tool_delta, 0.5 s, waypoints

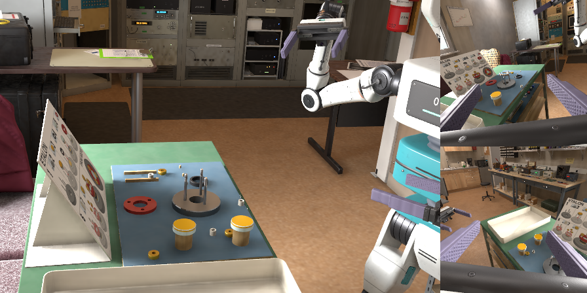R 261 324 1491, -36 29 -89, -89 17 42, 128. L 407 509 1066, -68 9 73, 73 4 68, 128. Base. Camera 766, 3 38 92, 100 -7 0

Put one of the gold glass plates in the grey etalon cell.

B522499472
